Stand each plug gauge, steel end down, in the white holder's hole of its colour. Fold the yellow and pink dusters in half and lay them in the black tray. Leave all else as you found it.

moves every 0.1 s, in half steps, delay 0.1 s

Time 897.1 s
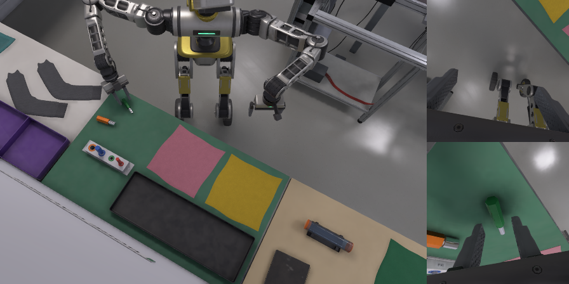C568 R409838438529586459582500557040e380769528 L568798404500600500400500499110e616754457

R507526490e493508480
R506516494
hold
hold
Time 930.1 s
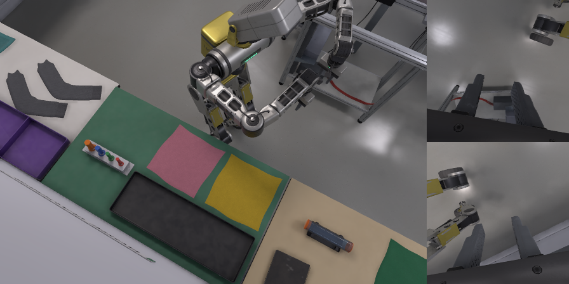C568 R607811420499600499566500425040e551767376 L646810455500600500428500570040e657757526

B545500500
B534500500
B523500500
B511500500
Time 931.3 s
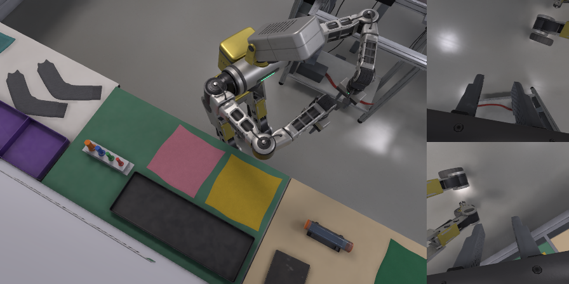C568 R617811393499600499558500418040e557767355 L659810423500600500437500577040e678757492

B512499438
L500500500e498492500 B513499433
B514499428
L500500498 B515499424
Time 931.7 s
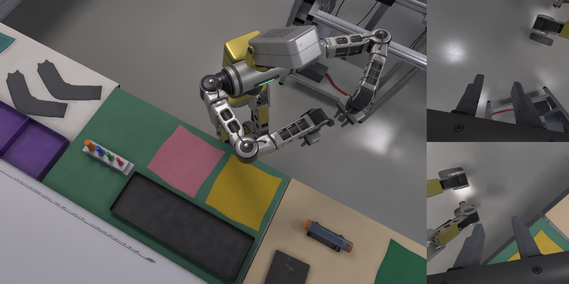C568 R606811377499600500541500409040e540767352 L654810399500600500452500588040e685756464

B515499421
B515499419
B516499418
B516499417
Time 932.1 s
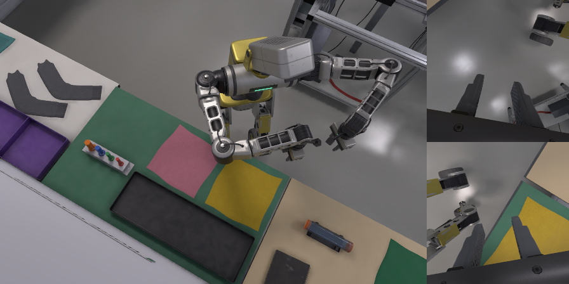C568 R589811361499600500519500402040e518767352 L640810371500600500474500597040e686756427

B516499418
B516499419
B515499421
B514498424
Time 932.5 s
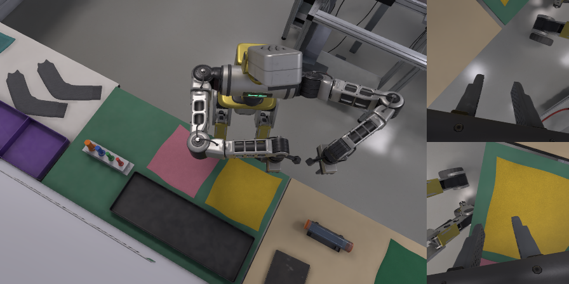C568 R564811348499600500491500400040e492767360 L617810343500600500502500600040e674756381

B514499428
B513499433
B512499438
L500500502 B511499444
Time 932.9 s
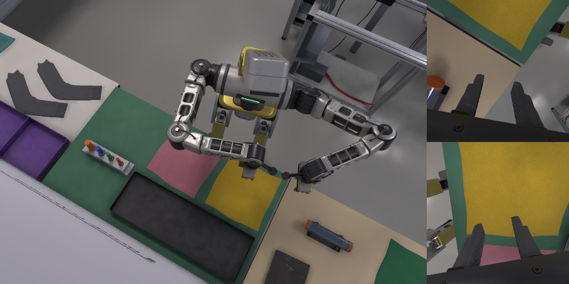C568 R546811344499600500472500404040e479767367 L596810329500600500521500598040e662756359

B509500450
L502500500 B508500458
B507500465
B505500473
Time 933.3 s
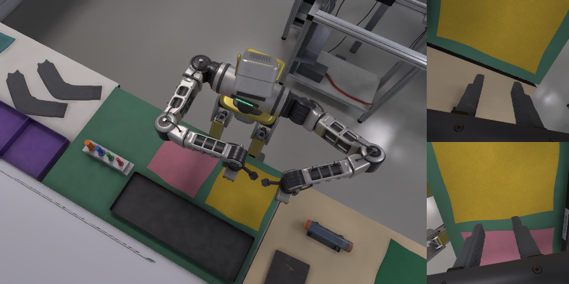C568 R530811343499600500458500409040e468767376 L578810320500600500535500594040e648756339

B503500481
R502498500 L502500502 B502500490
hold
R502500500 L502500500
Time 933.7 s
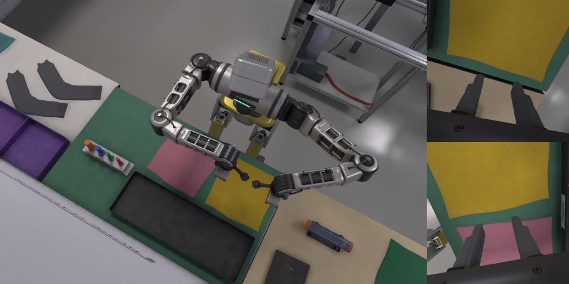C568 R524811343499600500452500412040e464767380 L571810318500600500541500591040e641756333

hold
hold
hold
R502522500500502500500 L500524500
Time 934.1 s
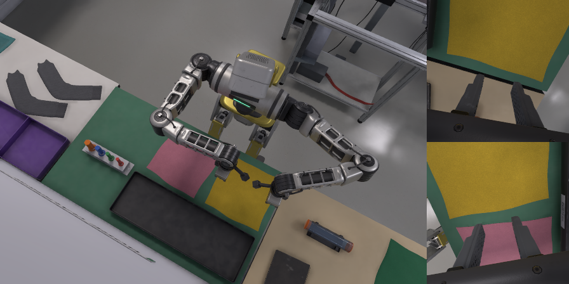C568 R525811343499600500452500412040e464767380 L571810318500600500541500591040e642756333

R502548502 L502550502
R502576502500504500500 L504576502
R504590502500506498500 L504592502500498500500
R504592502500506498500 L504594502
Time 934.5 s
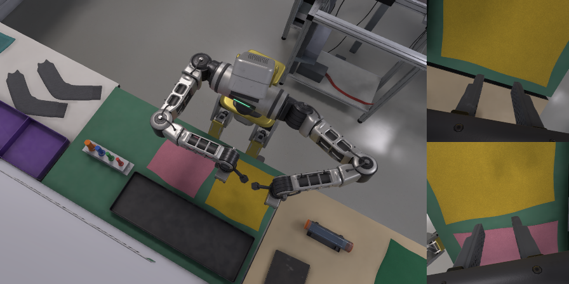C568 R525820343499600500451500413040e464772380 L571820318500600500541500591040e642759332

R504586502500506500500 L504588502e496520492
R504568502 L504568502e492512493
R502548502 L502548502e496508494
R500534500 L500534502
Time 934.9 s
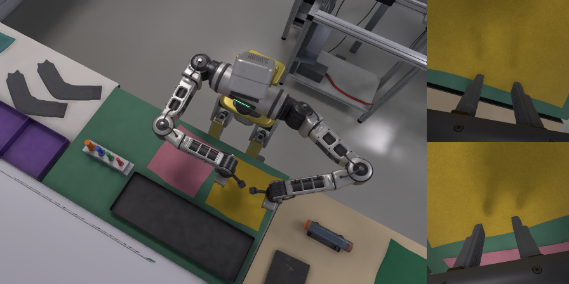C568 R526840343499600501448500415040e465783380 L572840318500600500540500592040e640764330

R500526500 L500528500
R500516500 L500516500
hold
hold
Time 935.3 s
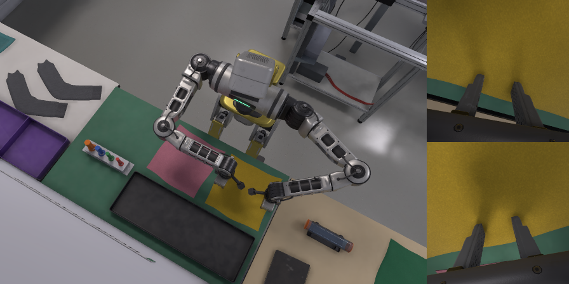C568 R526844343500600500448500415040e465784381 L572844319500600500540500592040e639765329

R500504500500500500490 L500506500500498500490
R500504500500500500490 L500506498500496500490
R500506498500498500490 L502506498502498500490
R500506498500498500490 L500506498502498500490
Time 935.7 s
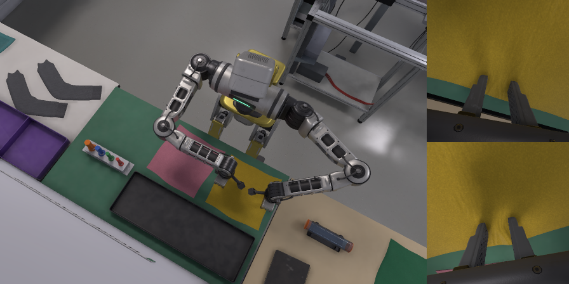C568 R526844344500600500448500415028e465784381 L572844319500600500539500592022e639765329

R498504498500500500490 L502506500500498500490
R498504498500502500490 L502506500500500500490
R498506500500502500493 L502506502502502500494
R498506500500502500494 L502506502502502500494
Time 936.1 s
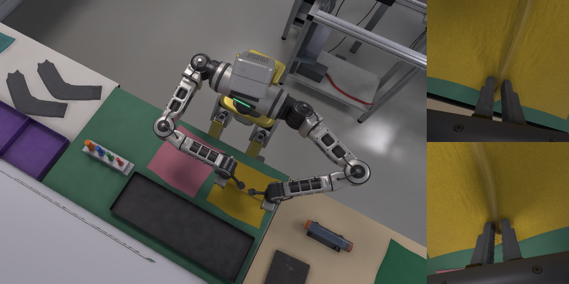C568 R526844343500600500448500415004e465784381 L572844318500600499539501592003e639765329

hold
hold
R498482498 L502482500500502500500
R498456498496500502500 L502456500498502500500
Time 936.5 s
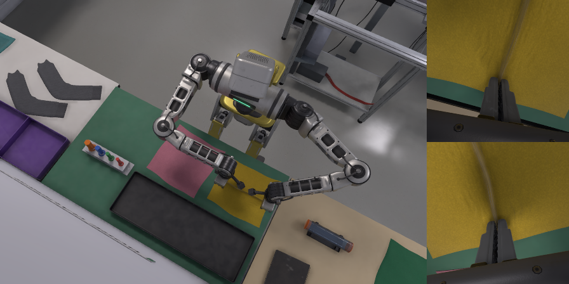C568 R526844344500600500447500415003e465784381 L572843319500600500540500592003e639765329

R498430498494500504500 L500430498494500502500
R498416500494500504500 L500418498492500503500
R496412492494500504500 L495414490492500504500
R487414483492500504500 L489414481492502504500
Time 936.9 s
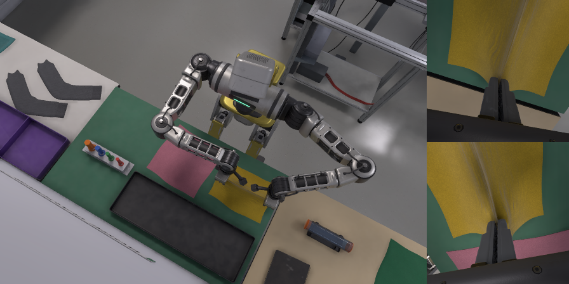C568 R525826343497600495447494415003e464774380 L572826318497600495540506591003e644762333

R476416463487498509500 L476416463486502507500
R463420446479498513500 L465420446479504509500
R454426433477500515500 L456426431475504512500
R449434423477500513500 L449434423475504512500e469468486
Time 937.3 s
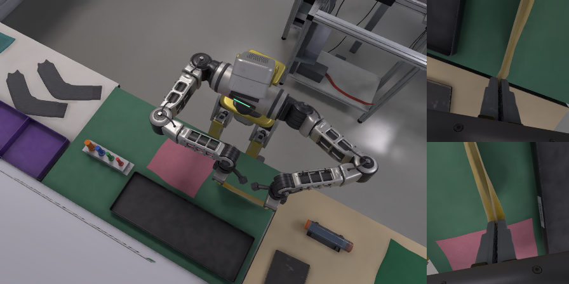C568 R518808332489598482449479417003e464763381 L565808307490598481541522588003e641757332

R445448415477498513500 L445448415475504512500e461470482
R440462412475498516500 L440462410475504512500e461478480
R438480408477498515500 L438480406477502512500e456488477
R436496406477498513500 L438496404477502512500e452496475
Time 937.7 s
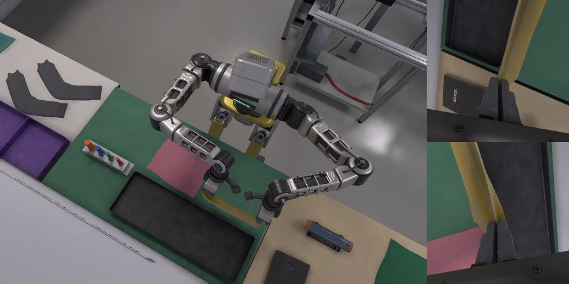C568 R506799313480592465453460421003e465758381 L552799288481592464541540582003e632752327

R436508404479500513500 L436508404477504512500e446502473
R436512404479500513500 L436512404477504512500e446504475
R436512406479498513500 L438514404477502512500
R438512408479498511500 L438512408479502509500
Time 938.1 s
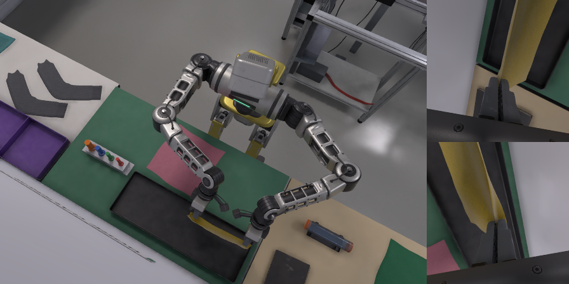C568 R494801295472584453457446428003e467760380 L540801270474584452539554574003e623752323

R443512415479498511500 L443512415481504509500
R449512425481498511500 L451510425481504509500
R464508442487498509500 L464510442484502507500
R476506461490500505500 L475508459490500505500
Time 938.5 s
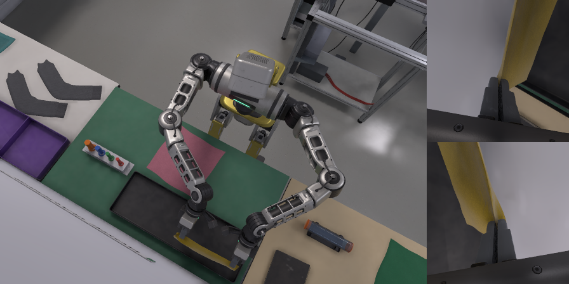C568 R482803278467575442463433435003e472763377 L528802253468575442537566565003e611756319

R487504481494500502500 L489504479494500502500
hold
hold
R500502500
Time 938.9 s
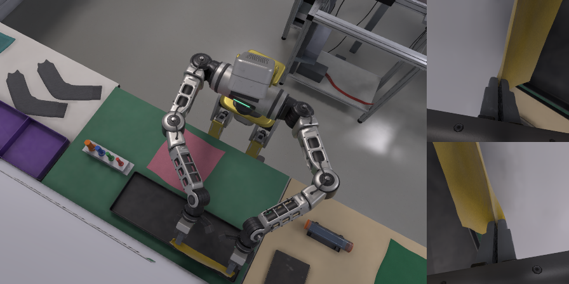C568 R480803274466572440464431437003e475765375 L526803249466572440536569563003e607758318

hold
hold
hold
hold
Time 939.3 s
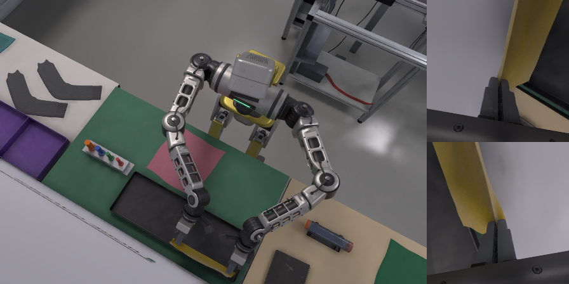C568 R480803274466572440464431437003e475765375 L526803249466572440536569563003e607758318

hold
R500500500
L500500500
hold
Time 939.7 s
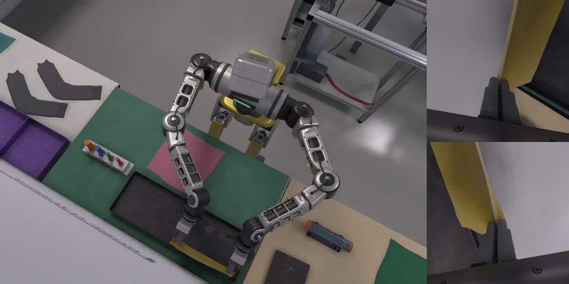C568 R480803274466572440464431437003e475765375 L526803249466572440536569563003e607758318

hold
R500516502 L500516500e500502500
R502536504 L502536502500500502500e500506498
R507552510502500500500 L504550508502500500500
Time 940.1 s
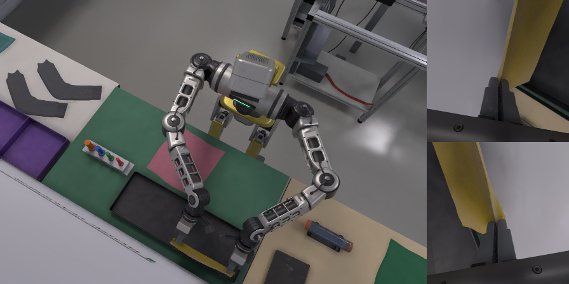C568 R480806274466572440464431437003e475766375 L526805249466572440536569563003e607758318

R511554519504500498500 L511556517504500498500
R518550531508500496500 L518552529508500496500
R520544539512500493500 L522544539512500495500
R525542545514500493500 L525540545514500493500
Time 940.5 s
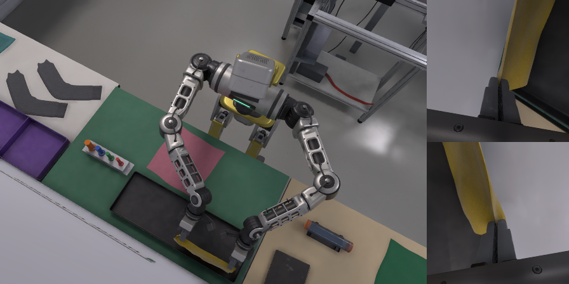C568 R483816279468575443463434435003e472770376 L528816253468575443537566566003e609761317

R525540545514500493500 L525542545514500493500
R523540543514500493500 L525542543514500493500
R521542541514500493500 L522542539513500491500
R520542539514500493500 L520540537513500491500
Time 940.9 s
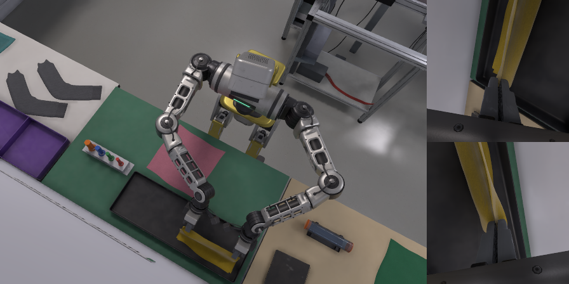C568 R489827290472583451459444428003e467774378 L534827264472583452541556572003e614763318

R520542535513500491500 L520542537514500493500e508504501
R520542535514500493500 L520544537512500493500e506502502
R520542535514500493500 L520542535511500491500
R516540533512500493500 L518538531512500493500
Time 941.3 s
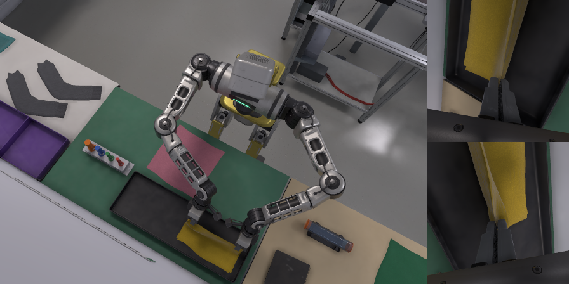C568 R493836297477589460457454423003e466778379 L539836272477589460544546577003e615764318

R516534527510500493500 L516534527512500493500
R511522517508500496500 L511522517508500496500
L504510508
R500502502
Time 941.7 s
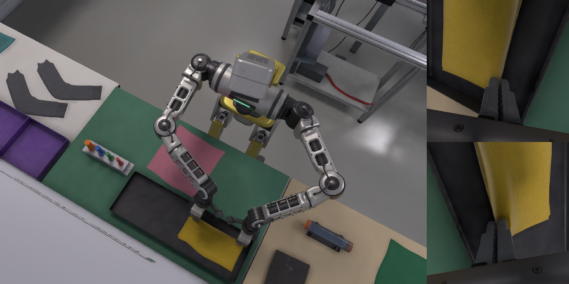C568 R495841301480591465455459420003e465780380 L541841276480591465545541579003e616766318

hold
hold
R500500500500500500518 L500498498500500500517
hold
L500500500
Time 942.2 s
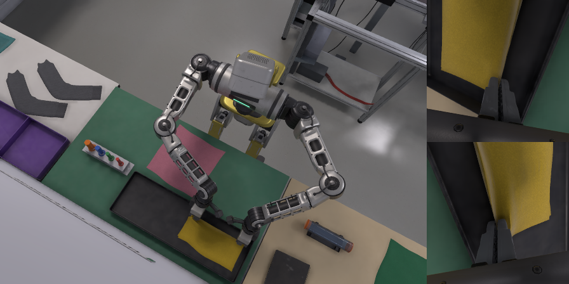C568 R495841302480591465455459420020e465780380 L541841276480591465545541580019e616766318

hold
hold
hold
R502476504502502500500 L502478504502500498500
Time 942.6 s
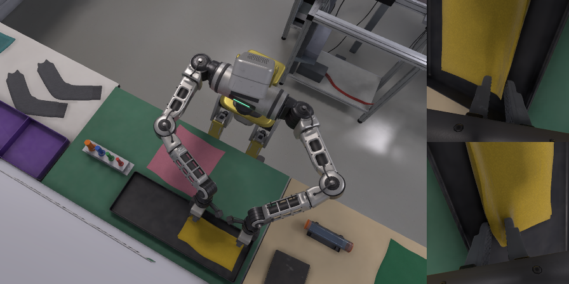C568 R495841302480591465455460420021e465780380 L541841276480591465545541579020e616766318

R503454510504502498500 L505452512506500498503
R493438518508502496500 L500430526508500496500
R477436523510504495506 L491422541510500493504
R460444527510504493500 L478424558510502493500e486460503
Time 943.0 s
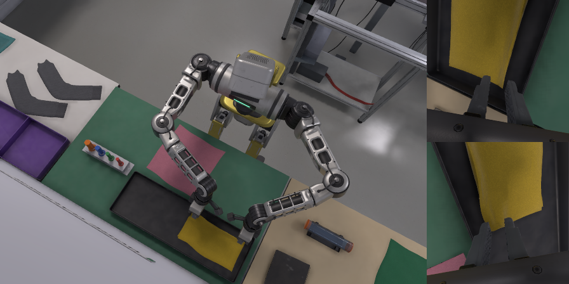C568 R494831304482593469453464420021e464776380 L541830280482593469546536581027e618762319

R448458529510504493505 L469434572510502493504e476458502
R440468532510502493500 L463440579510500493500e470460502
R436474534510502495505 L461442581510500495505
R434476538512504495500 L459448583512500495500
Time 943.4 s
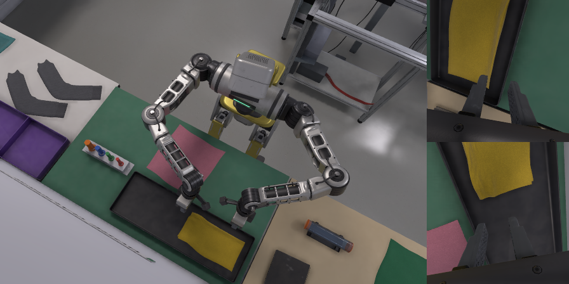C568 R481821312486596476449472418037e453770387 L533814297486596476548528583036e612752320

R439478544512504493504 L457458587512502493504
R443486556512504493500 L456474589512502493500
R448494569510504493500 L458490589512500493500e442478502
R459502585510504493500 L461506583510500493500e442480504
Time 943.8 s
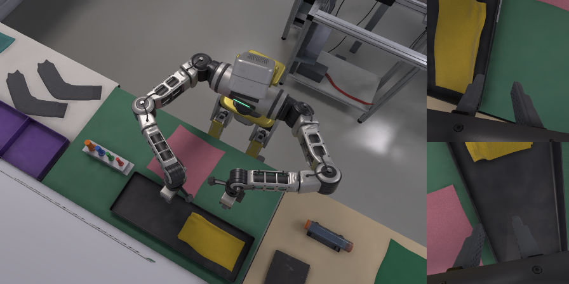C568 R470818322489598484446481418041e446769394 L525807314490598483550519585040e604748320

R470512596510504493500 L465520574510502495500
R483522603510504495500 L466532568510502495500
R491528605508504496500 L468538564508500496500
R493530605508502496500 L470544562508500496500
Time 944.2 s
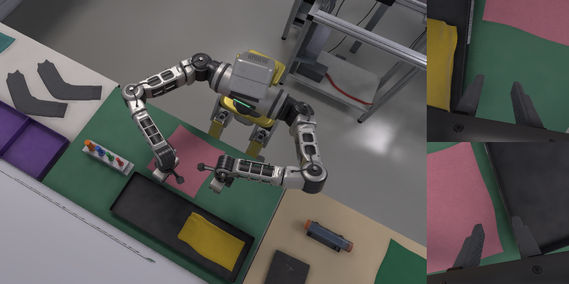C568 R464822346493599491443488419041e432771414 L517813332495599491551511586040e589747320

R495528605510502495500 L470548560508502496500
R495528605510502493500 L470552560508502496500
R494528603508504494500 L472552560508500497500e442518510
R496526592508504496500 L473546556508500497500e447518511
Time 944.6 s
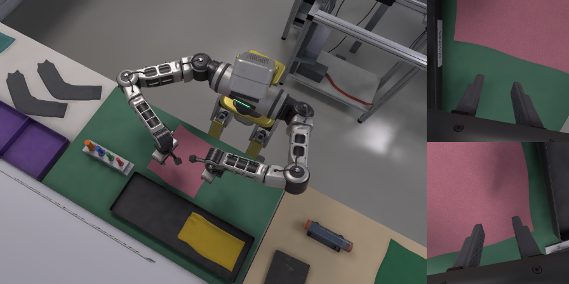C568 R463827365497600496442495419041e428773427 L511823343498600496552505586040e579751321

R497522578506502496500 L479540547506500498500
R496516558506500498500 L484530535504500498500
R497512540504500498500 L488520525
R499506520 L493510512502500500500
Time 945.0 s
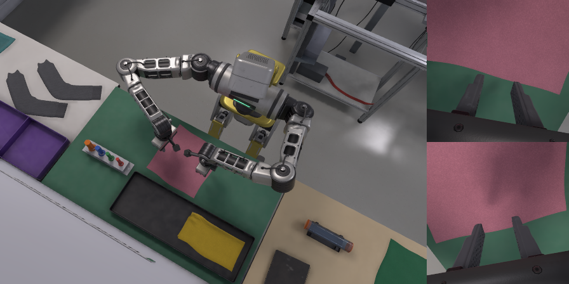C568 R462831382499600499440499420041e426775444 L506831353500600499552501586040e568755323

hold
hold
hold
hold
R500522500 L498522498500498500500
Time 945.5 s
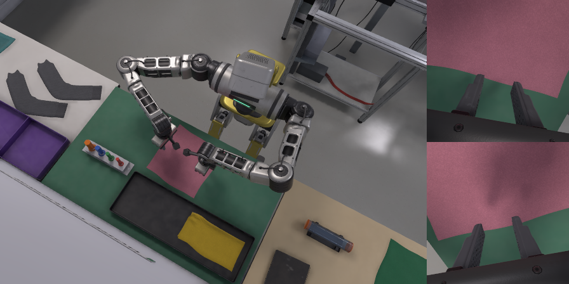C568 R462832382500600500440500420041e426775445 L506832354500600500551500586040e568755323

R500544500502502500500 L498544498500496500500
R500550498 L498550498500496500500
R500540498 L498540498500496500500
R500532500 L498532500
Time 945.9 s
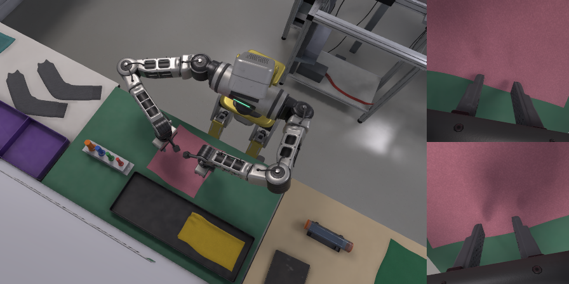C568 R462839382500600501440501420041e426778444 L506839353500600500550500587040e566760323

R500526500 L498526500
R500516500 L500516500
hold
hold
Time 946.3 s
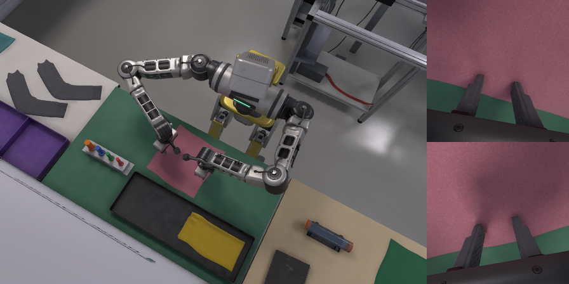C568 R462844382500600500440500420041e426780444 L505844353500600500549500587040e565763323

R500504500500498500490 L500506500500498500490
R500504500500498500490 L500506500500498500490
R500504500500498500490 L502506500500498500490
R498504500500498500490 L502506500502498500490
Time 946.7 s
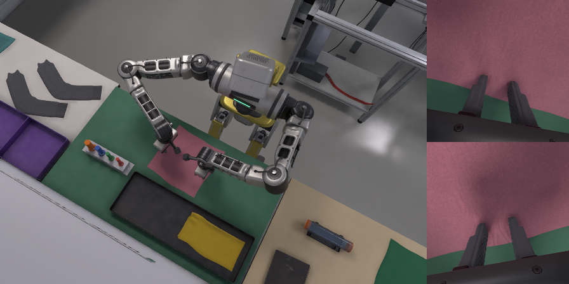C568 R462844382499600500440500420031e426780444 L505844353500600500548500588030e565763323

R498504500500500500490 L500506500502500500490
R498504500500502500490
R498504500500502500490 L502506500500502498500
R498504500500502500494
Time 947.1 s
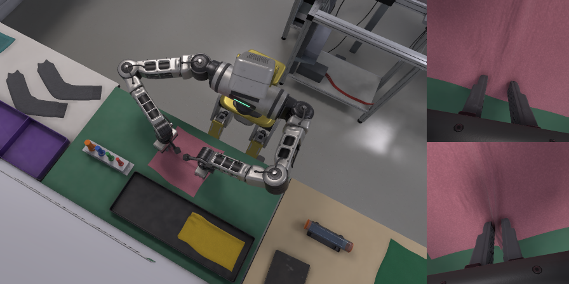C568 R462844382500600500440500420010e426780444 L505844353500600500548500588030e565763323

R498504500500502500495 L500506500500502500490
L500506500500502500490
L502506500502500500494
L502506500502500500494
